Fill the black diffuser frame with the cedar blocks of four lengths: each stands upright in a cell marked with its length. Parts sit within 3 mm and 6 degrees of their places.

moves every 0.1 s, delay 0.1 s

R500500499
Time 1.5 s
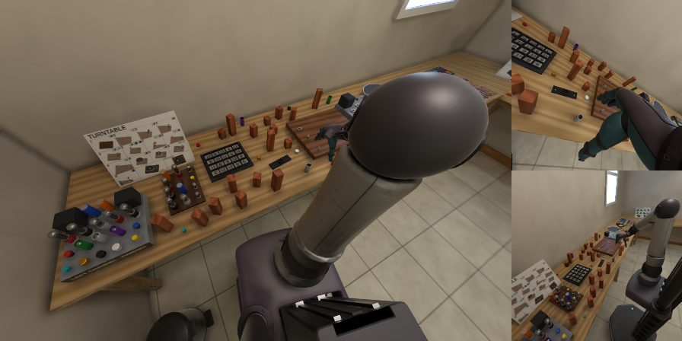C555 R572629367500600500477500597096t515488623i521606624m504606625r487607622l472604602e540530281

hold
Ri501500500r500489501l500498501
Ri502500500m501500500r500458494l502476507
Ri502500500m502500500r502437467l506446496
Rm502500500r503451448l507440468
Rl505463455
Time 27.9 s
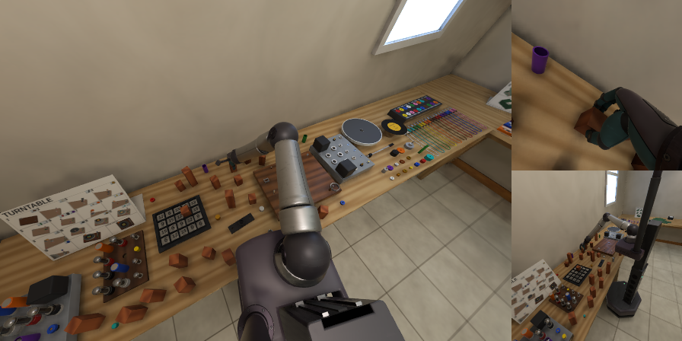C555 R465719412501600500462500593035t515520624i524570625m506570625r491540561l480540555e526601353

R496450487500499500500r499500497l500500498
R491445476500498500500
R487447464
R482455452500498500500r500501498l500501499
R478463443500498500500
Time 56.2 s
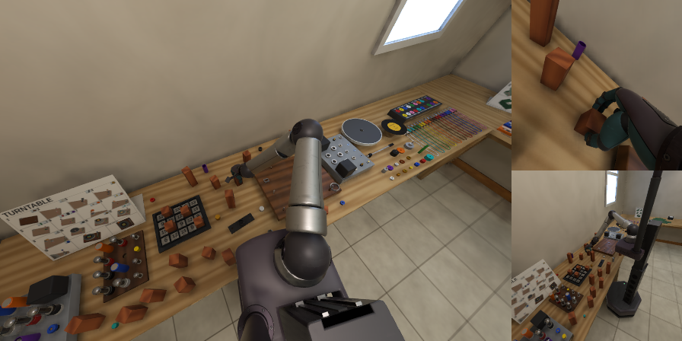C555 R475719387500600500445500584046t515515624i524577626m506577626r490540566l479539560e544597352

Rt500504500i500495500m500495500
Rt500504500i500495500m500494500
Rt500499500i500494500m500494500
R501500499t500504499i500498499m500498499
Rt501513498i499496499m500496498r500500497l500501498
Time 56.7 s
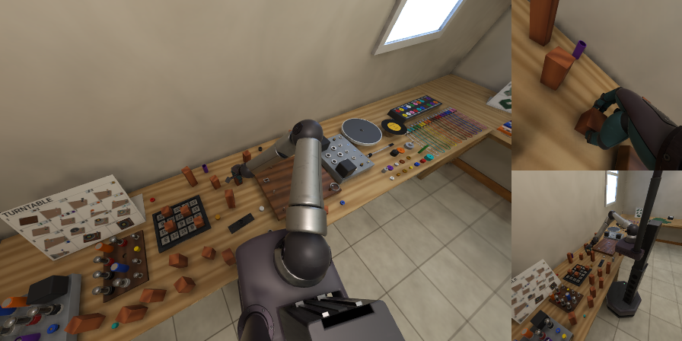C555 R475719387500600500446500584037t515518625i524571626m507571626r490540566l479539560e545598352

Rt502521496i499494498m499494497l501500497
Rt501520496i499492498m499492497r500500497l501500497
Rt501520496i499490498m500491497r500500497l501500498
Rr500500497l500500498
R501498500r500500497l500500498
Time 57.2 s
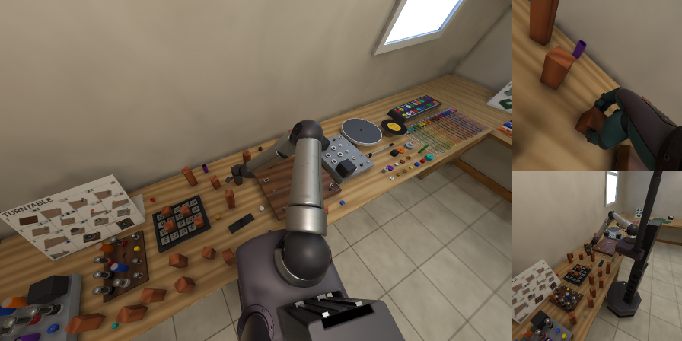C555 R475720387500600500446500584035t515520624i523570625m506570625r490540562l479539556e545598352

R500490499500499500500r500500497l500500498
R499479499500498500500
R496462496500494500500r500501497l500501498
R492449493500489500500
R483443486500485500500
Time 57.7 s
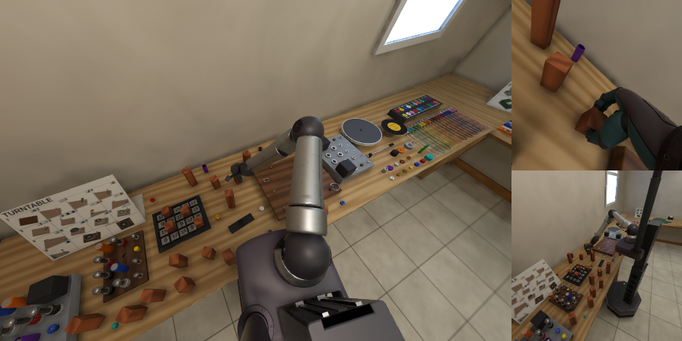C555 R475716387500600500445500583035t515520624i523570625m507570625r490540559l479539554e544592350

R473443479500482500500r500501499l500501499
R463450472500481500500
R455459467500479500500
R450470462500478500500r499501499l500501499
R447478459500477500500
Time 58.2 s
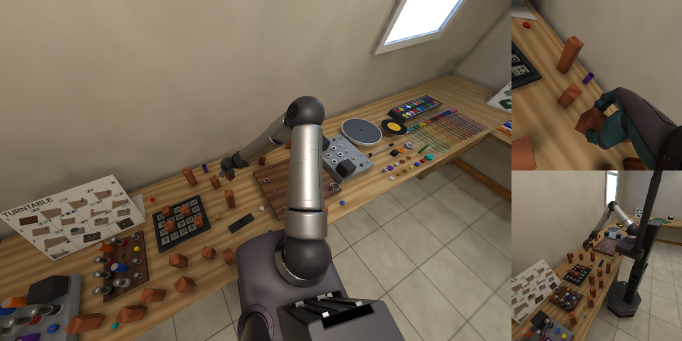C555 R465695381500600500428500569035t515520624i523570625m507570625r490542557l478541552e534571342

R445486456500477500500
R445491454500476500500
R446495453500476500500
R447497453500476500500
R448498451499476501500
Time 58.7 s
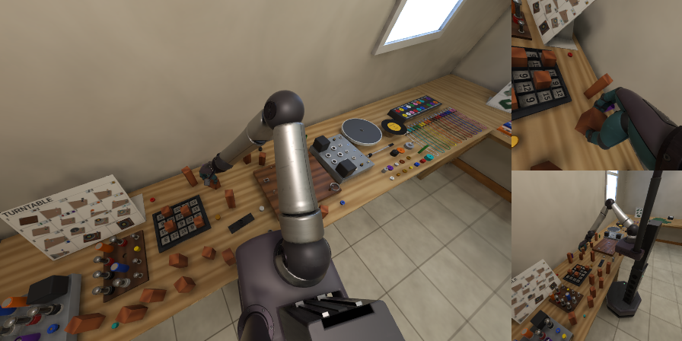C555 R442688363501600500408500540035t515520624i523570625m507570625r490542556l478542551e518566337

R450499450499475501500
R452499448500475501500
R453500447500475500500e458505485
R454500445500476500500e457505482
R455501444500476500500e457506481
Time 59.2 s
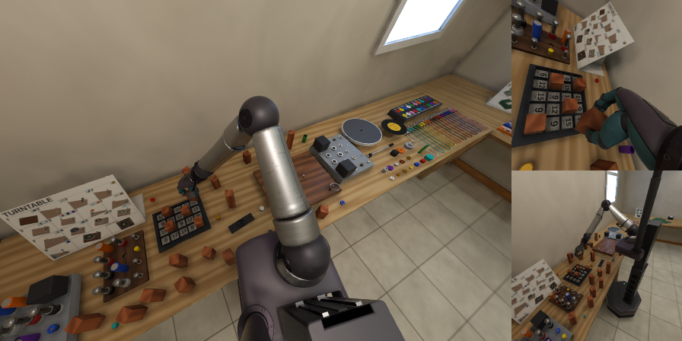C555 R421688343500600500400500507035t515520624i523570625m507570625r490542556l478542551e503567333

R456501443500477501500e458508480
R458503442500478501500e459510479
R459504441500478501500e459512478
R460506441500479501500e460515477
R461510441500480500500e460519477
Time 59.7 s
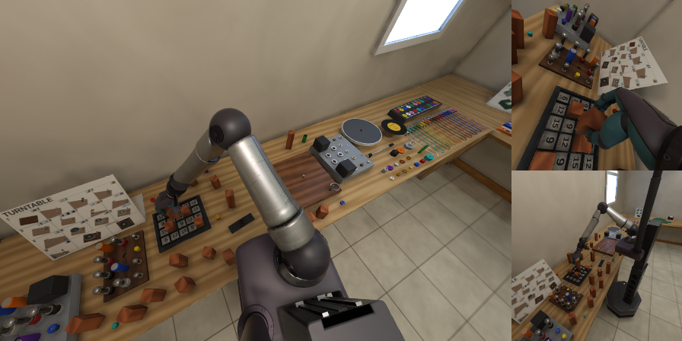C555 R404689321500600500403500475035t515520624i523570625m507570625r490542556l478542551e486570325

R464513444500482500500e462522477
R472518455500486500500e468524483
R481520469500490501500
R491516483500494501500
hold
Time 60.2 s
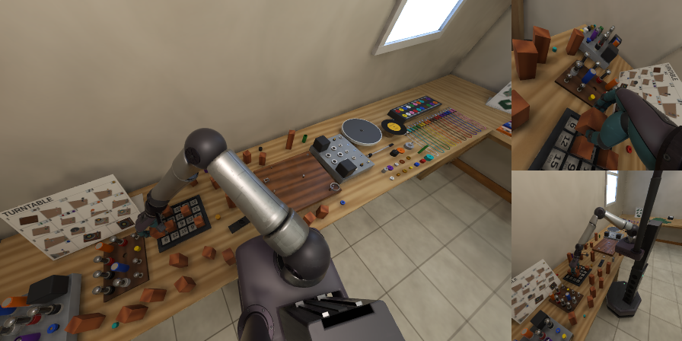C555 R391695301500600500411500454035t515520624i523570625m507570625r490542556l478542551e473578317

hold
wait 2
R501499499500500500500
hold
R501504499499501499500
R501511500
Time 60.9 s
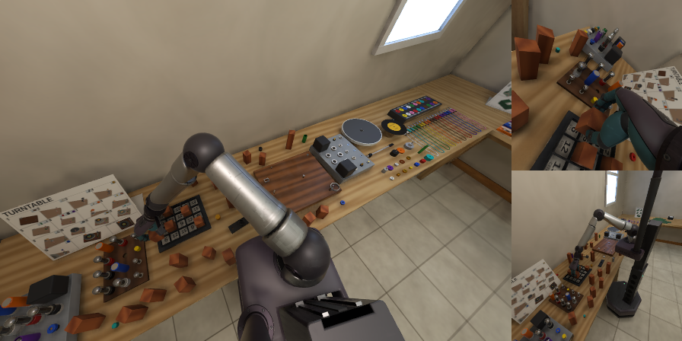C555 R389698299500600500413500451035t515520624i523570625m507570625r490542556l478542551e471581317

R501522500499501499500
R501532500
R501533500
R501530499
R502524499
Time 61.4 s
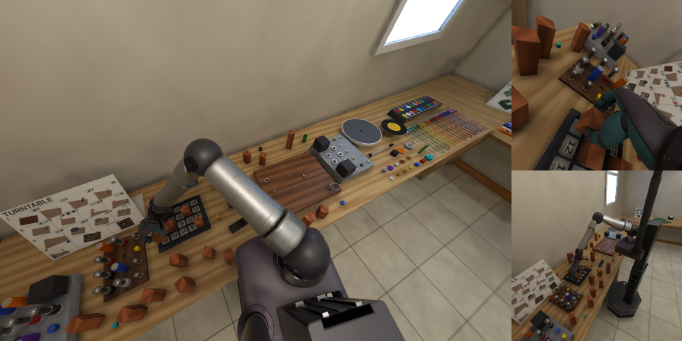C555 R389706299501600499412500452035t515520624i523570625m507570625r490542556l478542551e469588319

R502520499
R502517499
R501515499
R501510499
hold
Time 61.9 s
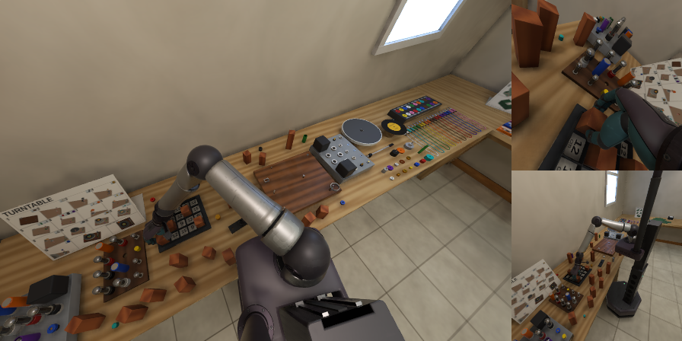C555 R389714299501600499412500452035t515520624i523570625m507570625r490542556l478542551e468596321

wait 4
R501499500t501510498i500495499m499495499
R501498500t499500500i500499500m500499500
Rt500498500i500502500m500502500
Rt500496500i500504500m500504500
Rt500491500i500512500m500512500r500499502l500499501
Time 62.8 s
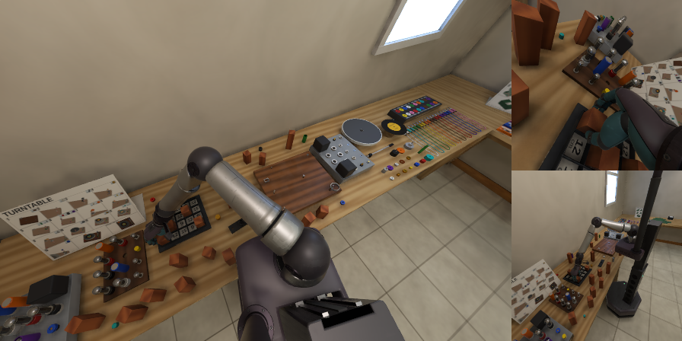C555 R389716299501600499412500452039t515518624i524572626m507572626r490542556l478542551e468597321

Rt500486500i500516500m500516500r501497503l501497503
Rt500490500r500499506l500499504
Rt500496500r500499504l500499503
R501497499i500501500m500501500r500500503l501499505
R501490499r500500502
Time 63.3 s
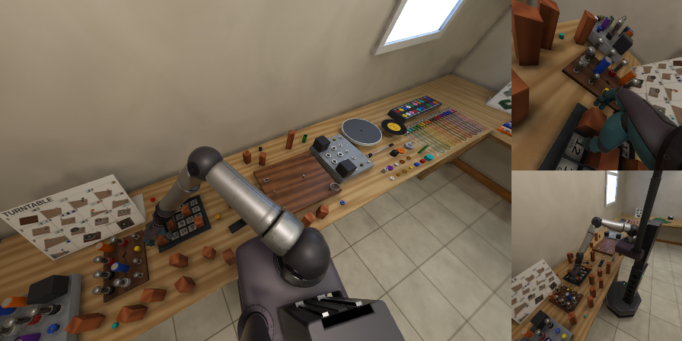C555 R389716299501600499412500452067t515505624i524588626m507588625r490540561l478540555e468597321

R502479499r500500502l501500504
R505463498500496500500r500500502l500500502
R511451496500492500500r500500502e510459492
R524447493500486500500r500500502
R538451489500481500500
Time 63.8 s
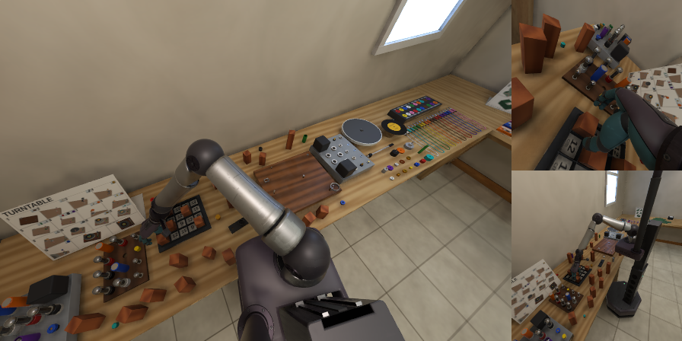C555 R390707299501600499414500449067t515506625i524588626m507588626r490540564l479539559e470589320

R550461487500478500500
R556471484500476500500
R559481484500476500500
R560487483500475500500
R560492483500475500500
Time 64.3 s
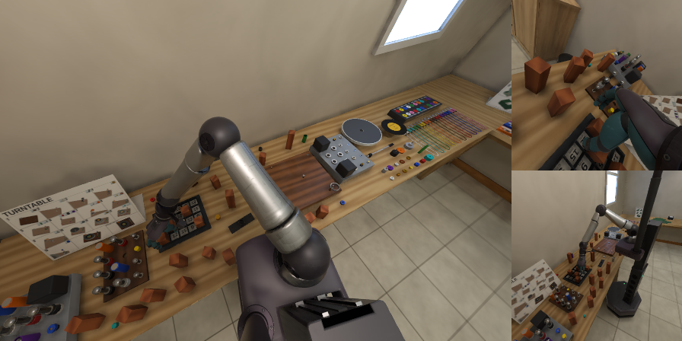C555 R408692294500600500432500427067t515506625i524588626m507588626r490540566l479539560e481574323

R561496483500475500500e521487507
R562500482500476500500
R563505482500476500500
R562513482500476500500
R558521483500477500500
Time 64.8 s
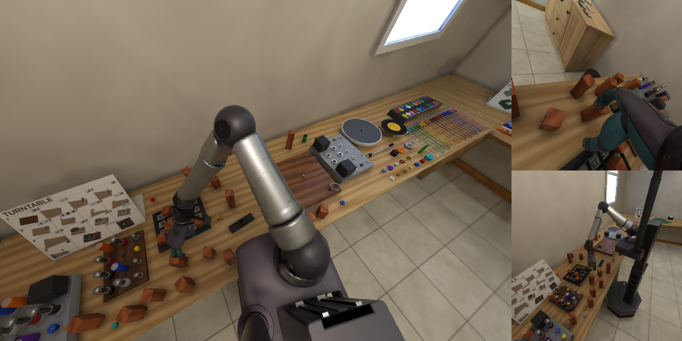C555 R434691287500600500463500407067t515506625i524588626m507588626r490540566l479539560e491569327

R544527487500482500500
R529528491500487500500
R515521495500492499500
hold
R503504499500498500500
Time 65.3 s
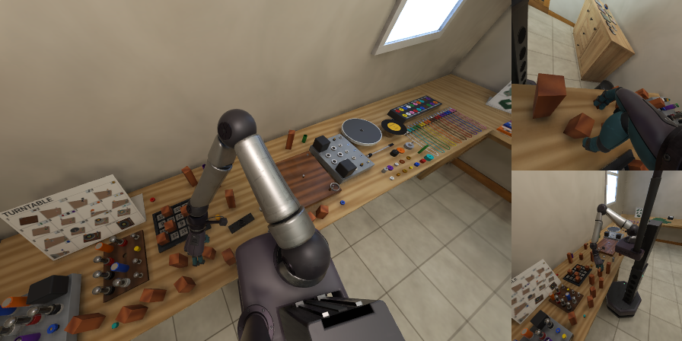C555 R448701283500600500483500401067t515506625i524588626m507588626r490540566l479539560e491574331

hold
hold
hold
R501507499t500504500i500496500m500495500
R501515499
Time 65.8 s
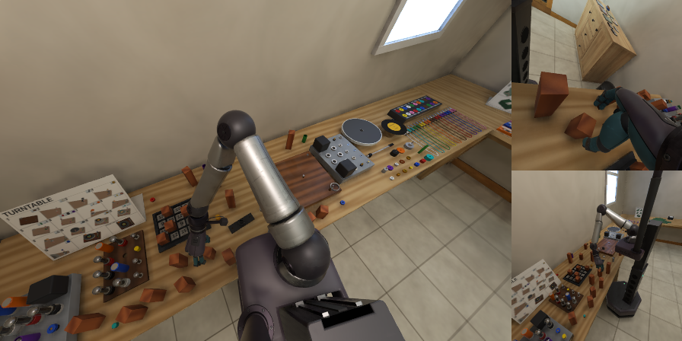C555 R448701283500600500484500401066t515506625i524588626m507587626r490540566l479539560e491575332

R501523499t500504500i500496500m500495500
R501525499t500504500i500496500m500495500
R501523499t500504500i500496500m500495500
R502517499500500500500t500504500i500495500m500495500
R501510499t500504500i500495500m500494500
